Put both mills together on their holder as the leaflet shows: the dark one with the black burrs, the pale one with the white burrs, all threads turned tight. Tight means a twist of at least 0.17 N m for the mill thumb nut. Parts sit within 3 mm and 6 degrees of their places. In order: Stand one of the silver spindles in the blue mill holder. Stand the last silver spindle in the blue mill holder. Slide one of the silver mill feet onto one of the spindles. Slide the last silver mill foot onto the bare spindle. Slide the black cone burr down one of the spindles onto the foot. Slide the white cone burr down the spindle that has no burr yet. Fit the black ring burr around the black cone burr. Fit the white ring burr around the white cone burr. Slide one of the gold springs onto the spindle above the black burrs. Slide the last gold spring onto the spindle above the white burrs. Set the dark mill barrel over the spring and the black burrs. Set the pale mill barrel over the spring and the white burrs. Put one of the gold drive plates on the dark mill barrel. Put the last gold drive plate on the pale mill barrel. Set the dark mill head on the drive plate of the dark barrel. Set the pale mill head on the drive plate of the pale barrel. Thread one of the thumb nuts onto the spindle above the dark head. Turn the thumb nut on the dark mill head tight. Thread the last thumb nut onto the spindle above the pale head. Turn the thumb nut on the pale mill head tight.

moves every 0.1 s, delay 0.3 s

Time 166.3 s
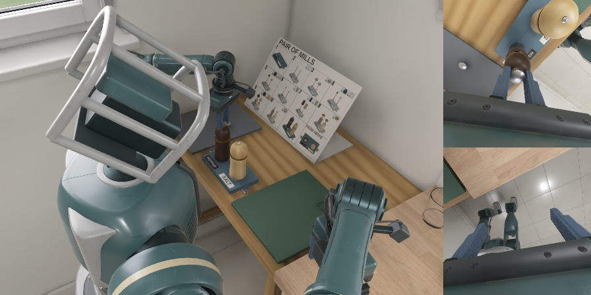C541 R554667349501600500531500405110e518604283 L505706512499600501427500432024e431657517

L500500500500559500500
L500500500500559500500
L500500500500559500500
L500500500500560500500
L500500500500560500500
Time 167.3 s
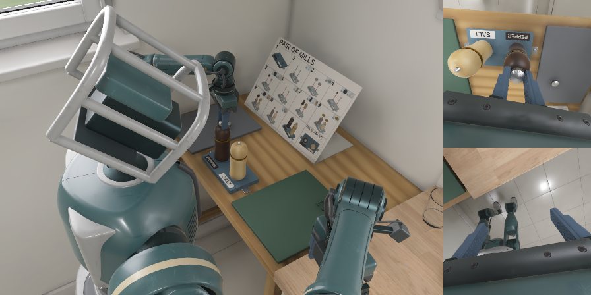C541 R554667349501600500531500405110e518604283 L505706512499600501481499598024e432658517

L500500500500500500510
L500500500500500500508
hold
hold
L500500500500496500500
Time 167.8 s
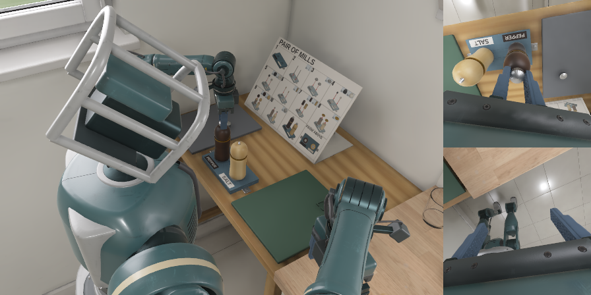C541 R553667349501600500531500405110e518604283 L505706512499600501486499599029e432658517

L500500500500476500500
L500500500500454500500
L500500500500443500500
L500500500500440500500
L500500500500440500500
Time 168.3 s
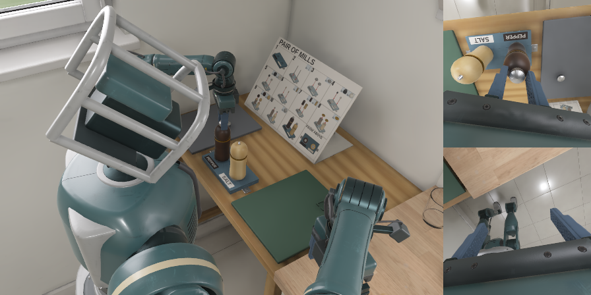C541 R553667349501600500531500405110e518604283 L505706512499600501463498593032e432658517

L500501500500441500500
L500501500500441500500
L500500500500441500500
L500500500500441500500
L500500500500440500500
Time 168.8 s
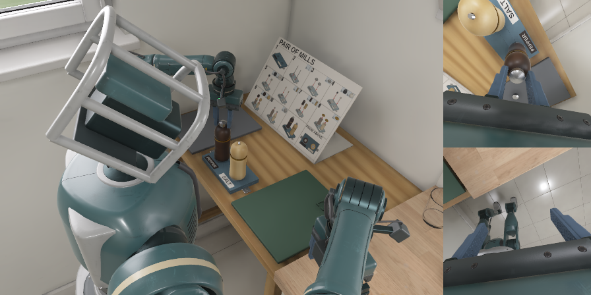C541 R553667349501600500531500405110e518604283 L505706512499600501401499510032e432658517

L500500501500440500500
L500500501501441500500
L500500500501441500500
L500500499500441499500
L500500500500441499500
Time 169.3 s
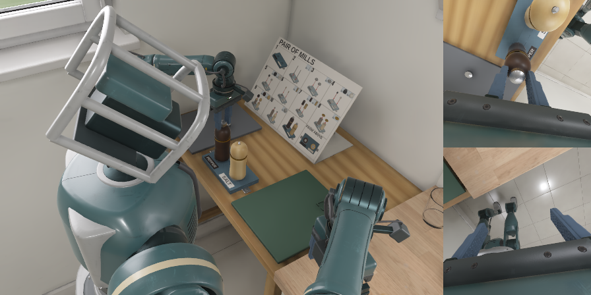C541 R554667349501600500531500405110e518604283 L505706513499600501445500416032e432658517

L500500500500440500500
L500500500500440500500
L500500500500440500500
L500499500500441500500
L500500500500441500500
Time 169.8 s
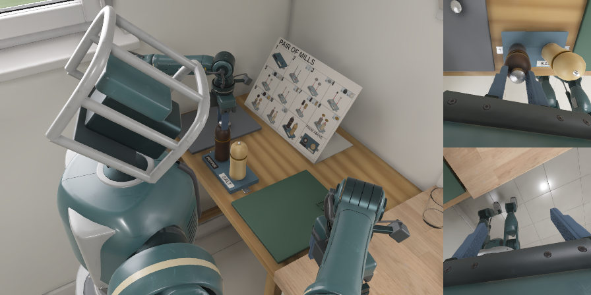C541 R553667349501600500531500405110e518604283 L506706512500600501549501413032e431658517

L500500500500441500500
L500500500500440500500
L500500500500440500500
L500500500500441500500
L500500500500441500500
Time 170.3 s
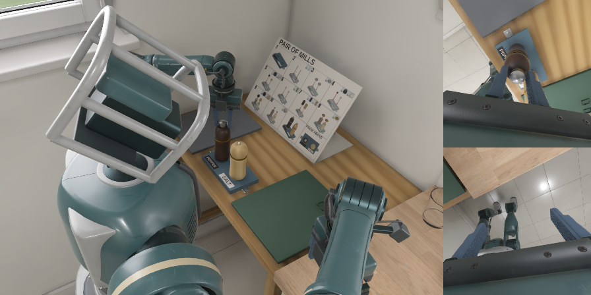C541 R554667349501600500531500405110e518604283 L506706513499600502600500504032e431658517

L500500500500445500500
L500500500500465500500
L500500499500487500500
hold
hold
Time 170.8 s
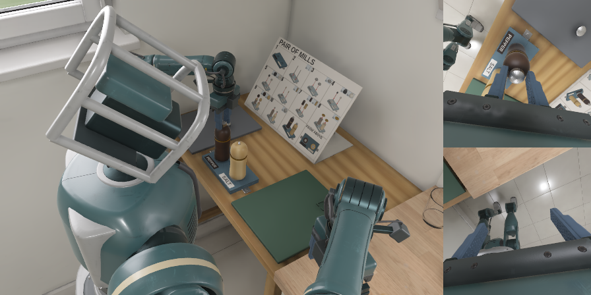C541 R553667349501600500531500405110e518604283 L505706513499600502548499588032e432658517

L500500500499500500488
hold
L500500501500500500500
hold
L500500500500504500500
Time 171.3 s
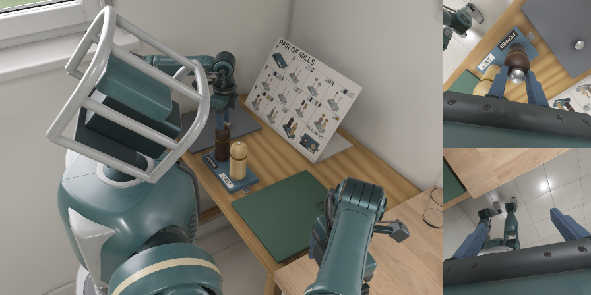C541 R553667349501600500531500405110e518604283 L506706512499600501543500590025e432658517

L500500500500524500500
L500500500500546500500
L500500500500557500500
L500500500500560500500
L500500500500560500500
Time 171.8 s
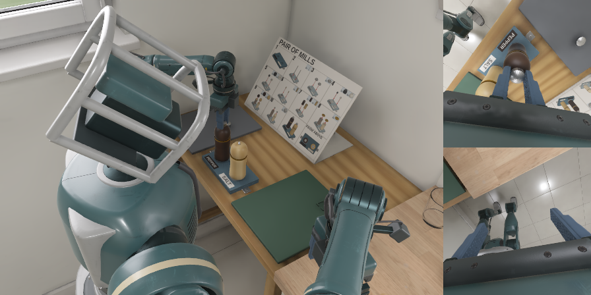C541 R554667349501600500531500405110e518604283 L505706512499600501563500577024e432658517

L499500500500559500500
L499500500500559500500
L500500500500560500500
L500500500500560500500
L500500500500560500500
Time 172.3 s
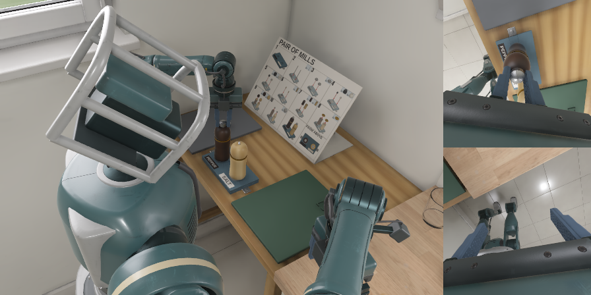C541 R554667349501600500531500405110e518604283 L505706512499600501598501480024e431658517

L500500500500559500500
L500500500500559500500
L500500500500559500500
L500500500500560501500
L500500500500560501500
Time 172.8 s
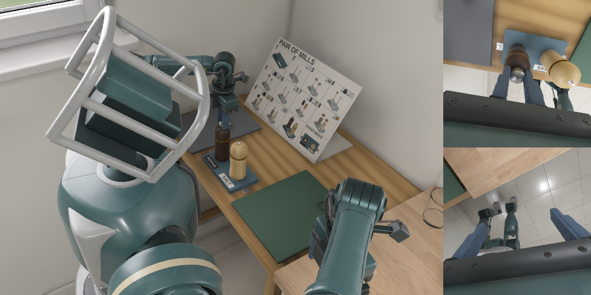C541 R554667349501600500531500405110e518604283 L505706512499600502527502404024e431658517

L500500500500559500500
L500500500499559500500
L500500500499560500500
L500500500500560500500
L499500500500559500500e500497501
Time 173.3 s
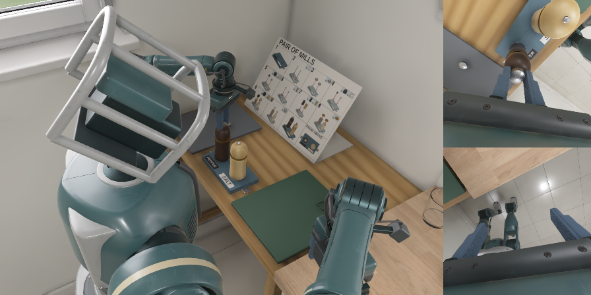C541 R554667349501600500531500405110e518604283 L505706512499600502427501432024e431658517

L499500500500559501500
L500500500500559501500
L500500500500560501500
L499500500500560500500
L499500500500559500500
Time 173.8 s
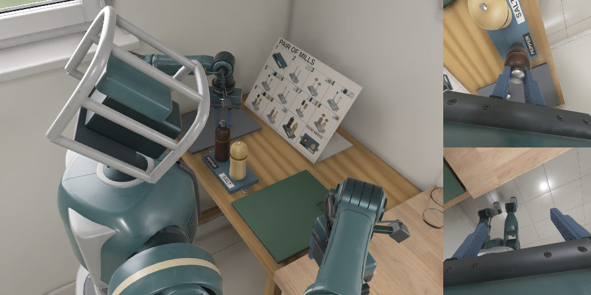C541 R554667349501600500531500405110e518605283 L506706512499600501406499534024e431658517

L500500500500555500500
L500500500500535500500
L500500500500514500500
hold
hold
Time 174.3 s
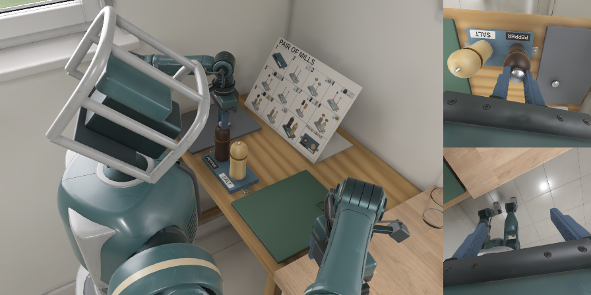C541 R554667349501600500531500405110e518605283 L505706512499600501481499598024e431658517

L500500500500500500510
L500500500500500500508
hold
hold
L500500500500496500500
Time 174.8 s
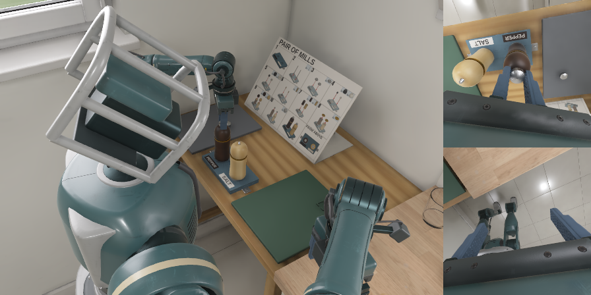C541 R554667349501600500531500405110e518605283 L505706512499600501486499599029e431658517

L500500500500476500500
L500500500500455500500
L500500500500445500500
L500500500500443500500
L500500500500442500500
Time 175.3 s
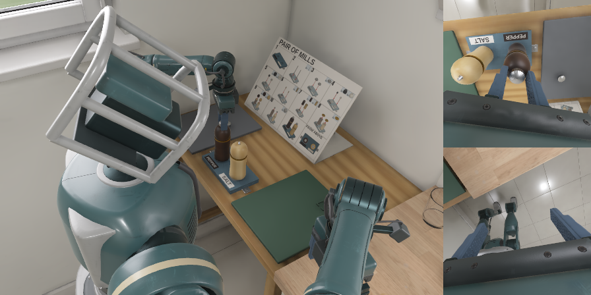C541 R553667349501600500531500405110e518605283 L505706512499600501463499593032e431658517

L500501500500442500500
L500501500500442500500
L500500500500442500500
L500500500500442500500
L500500500500442500500
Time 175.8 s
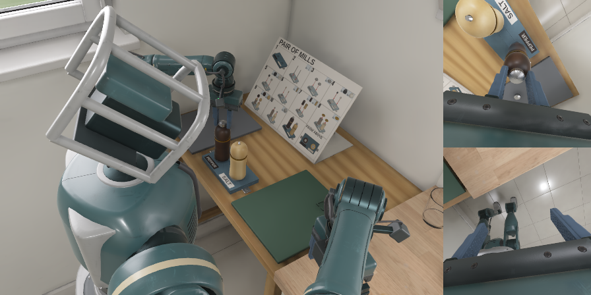C541 R553667349501600500531500405110e518605283 L505706512499600501401499514032e431658517

L500500501500443500500
L500500501500443500500
L500500500500442500500
L500500500500442500500
L500500499500442500500
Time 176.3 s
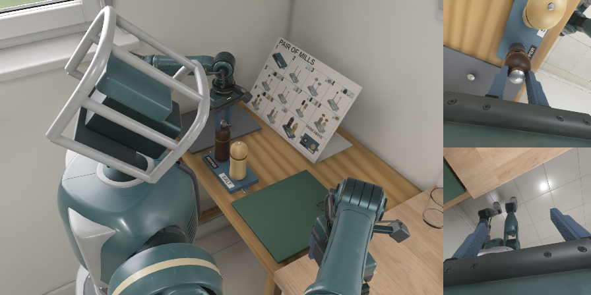C541 R553667349501600500531500405110e518605283 L505706513499600501440500420032e431658517

L500500500500442500500
L500499500500443500500
L500499500500443500500
L499500500500442500500
L500500500500442500500
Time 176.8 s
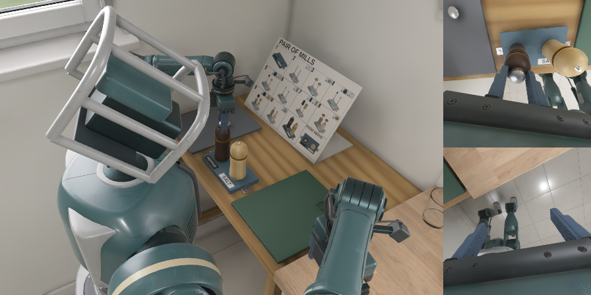C541 R553667349501600500531500405110e518605283 L505706513499600501541501409032e431658517

L500500500500442500500
L500500500500446500500
L500500500500466501500
L500500499500488501500
L500500500500498500500
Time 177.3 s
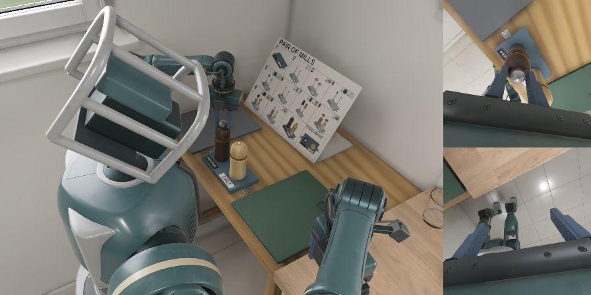C541 R554667349501600500531500405110e518605283 L505706512500600501600500491032e431658517

hold
hold
L500500500500500500468
hold
hold
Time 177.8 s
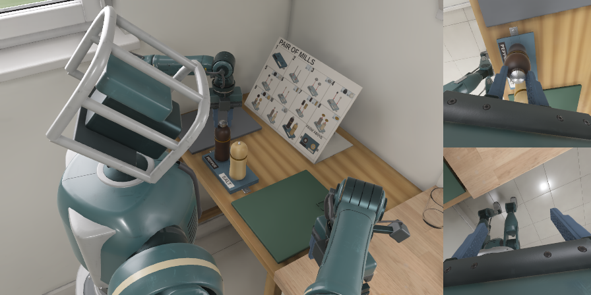C541 R553667349501600500531500405110e518605283 L505706512499600501599501511032e431658517

hold
L500500500500504500500
L500500500500524500500e500497501
L500500500500545500500
L500500500500554500500
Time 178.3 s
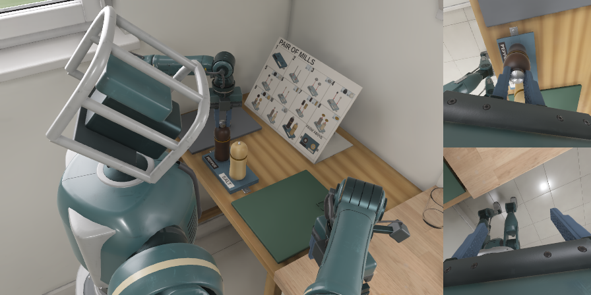C541 R553667349501600500531500405110e518605283 L505706512499600501599501511024e431658517

L500500499500556500500
L500500499500557500500
L500500500499557500500
L500500500499556500500
L500500500499557500500
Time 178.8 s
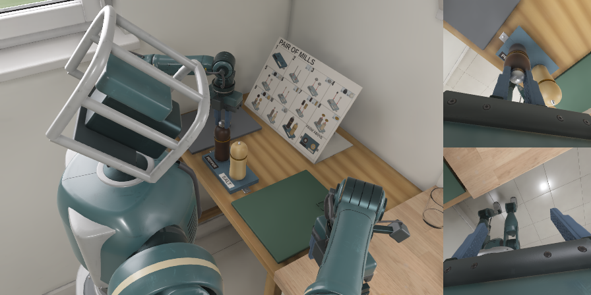C541 R554667349501600500531500405110e518604283 L505706512499600502574502432024e431658517

L500500499500557500500
L500500499500557500500
L499500499499557500500
L499500500499557501500
L499500500499557501500
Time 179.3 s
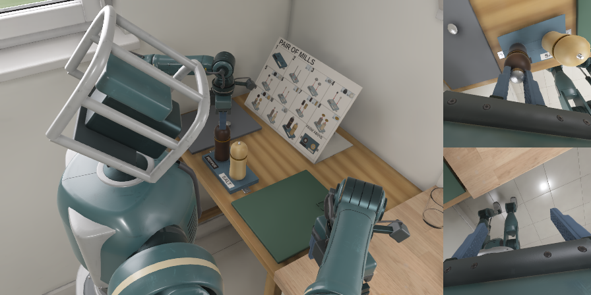C541 R554667349501600500531500405110e518604283 L505706512500600502479502402024e431658517

L500500500499557501500
L500500500500557500500
L500500500500557500500
L500500500500558500500
L500500500500555501500
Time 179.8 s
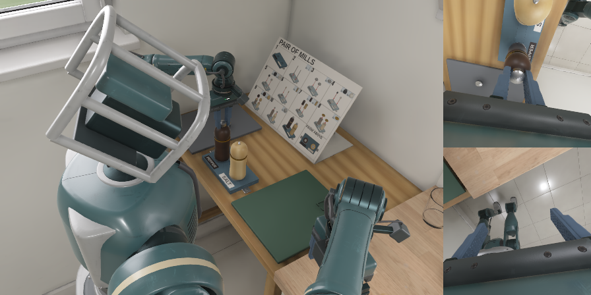C541 R554667349501600500531500405110e518604283 L505706512499600501405499469024e431658517

L499500500500537501500
L500500500500519500500
hold
hold
L500500500500501500500
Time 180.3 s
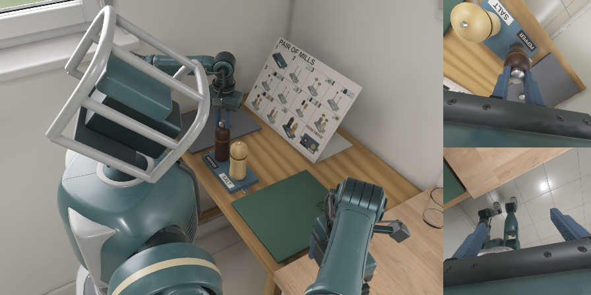C541 R554667349501600500531500405110e518604283 L505706512499600501414498550024e431658517

hold
L500500500500501500514
hold
hold
hold
L500500501
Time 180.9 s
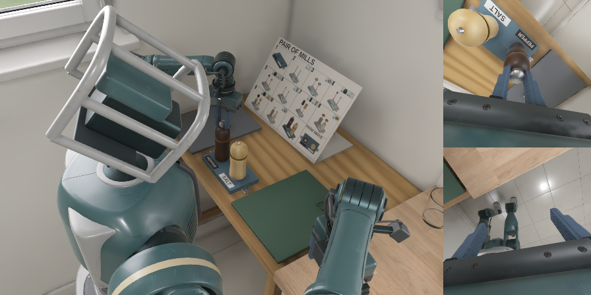C541 R553667349501600500531500405110e518604283 L505706512499600501416499554033e431658517

L503497505500499500500
L506494511500496500500
L508495520500484500500e509505502
L509500527500470500500
L508505529500458500500
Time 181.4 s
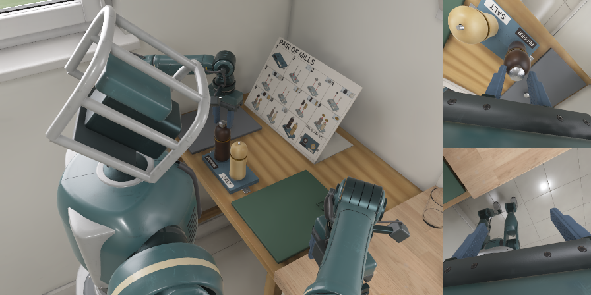C541 R553667349501600500531500405110e518604283 L507705515499600501414499552038e433659517

L505510527500452500500
L503512525501450500500
L502514523501449500500
L501515522500449500500
L501516521500449500500
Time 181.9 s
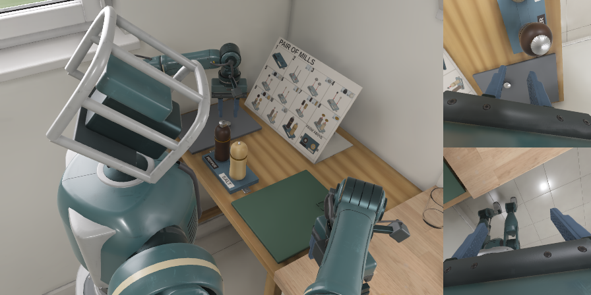C541 R553667349501600500531500405110e518605283 L510708529499600501402499479038e437663517

L501516520501449500500
L500516520501449500500
L500517520500449500500
L500517520500449500500
L500517520501449500500
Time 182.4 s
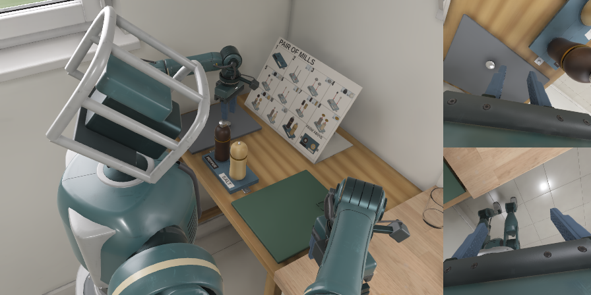C541 R554667349501600500531500405110e518605283 L511716540499600501460500408038e440666517

L500517520501449500500
L500518520501449500500
L500519519500450500500
L500520518500453500500
L500519516501458500500
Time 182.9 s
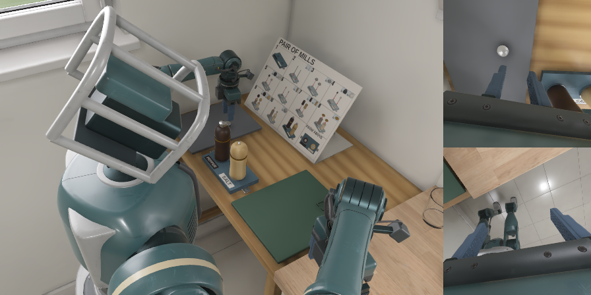C541 R553667349501600500531500405110e518605283 L510726551499600501551501414038e445671517

L500516511501470500500
L500511506501482500500
L500506503500492500500
hold
hold
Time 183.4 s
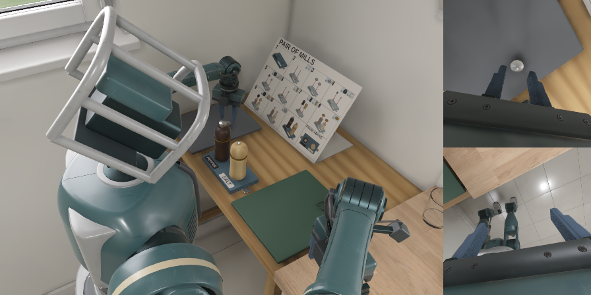C541 R554667349501600500531500405110e518605283 L510735558499600501593502462038e449676515

hold
L500506500
L500513500501501500500
L500517500
L500515500
L500509500
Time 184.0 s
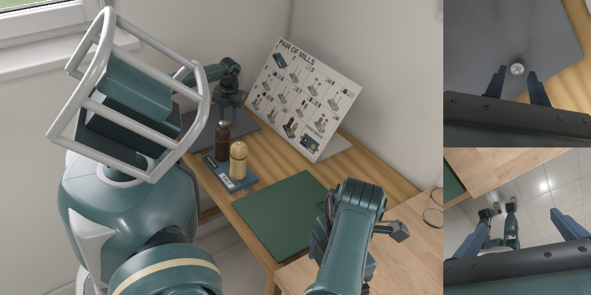C541 R553667349501600500531500405110e518605283 L510737558499600501593502464038e450677515

hold
hold
L500500500
L500500500500500500462
hold
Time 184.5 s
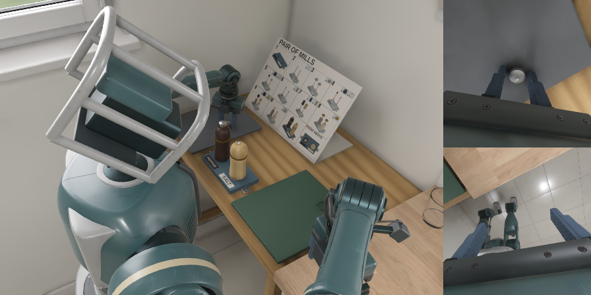C541 R553667349501600500531500405110e518605283 L510742558499600502593502463038e450678515

hold
hold
hold
hold
L500499500
L500493500
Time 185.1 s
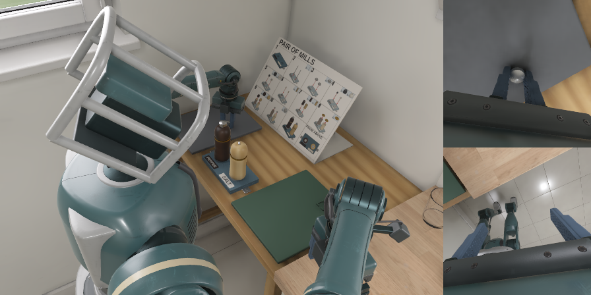C541 R553667349501600500531500405110e518605283 L510742558499600502593502463024e450678515

L500485500
L500472498500498500500
L501461494500497500500
L502455488500494500500
L502454481500491500500
L502457474499488500500
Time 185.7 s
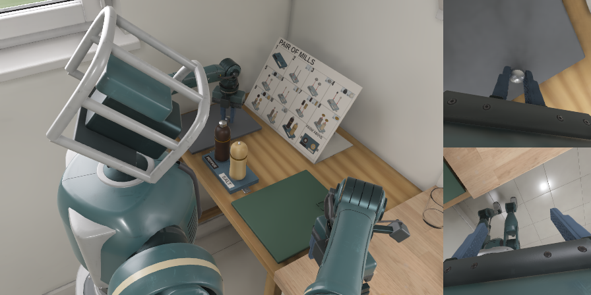C541 R554667349501600500531500405110e518605283 L511731557499600502594502465024e448674516

L503462468499485500500
L504469465499483500500
L504476464499482500500
L504482464499482500500
L504485463500482500500
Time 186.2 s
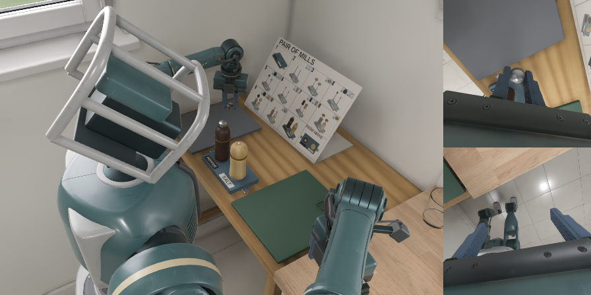C541 R553667349501600500531500405110e518605283 L512709543499600502599501489024e443668517

L505488463500482500500
L505490463499482500500
L505492464499482500500
L504492464499482500500e507501500
L504492463499481500500e507496501
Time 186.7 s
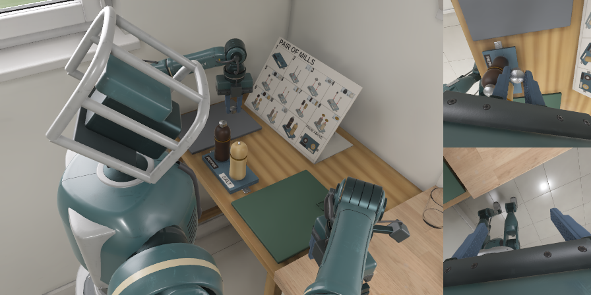C541 R553667349501600500531500405110e518605283 L514702523499600502598500522024e443667517

L504492463499481500500e509495501
L505494463500482500500e511497501
L505496464500482500500e514499500
L504501466499483500500e512500500
L503506470499485500500e511504499
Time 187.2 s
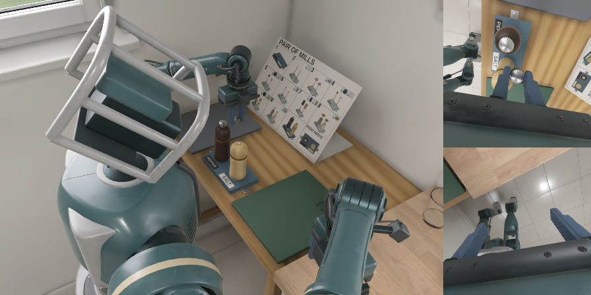C541 R553667349501600500531500405110e518604283 L517698503500600502585499553024e447666518

L502511481499491500500
L501512492500496500500
L500508498
hold
hold
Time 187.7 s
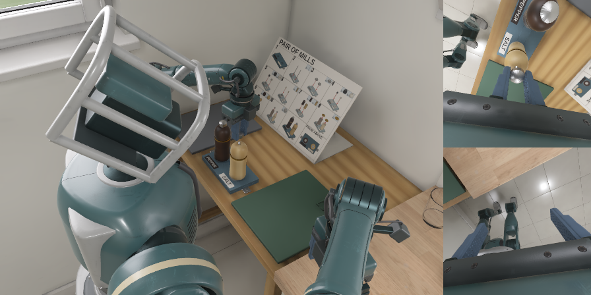C541 R554667349501600500531500405110e518604283 L518701491500600501572499570024e452668517

L501502500
L501504501
L501505500
L500506500
L500506500
L500505500
